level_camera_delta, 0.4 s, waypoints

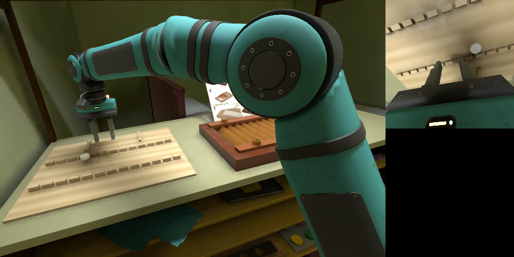R -312 256 621, 0 100 0, -96 0 -27, 40. Base. Camera 346, -2 37 93, 100 7 0

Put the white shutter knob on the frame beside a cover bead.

R431512479499441500500 B500500500
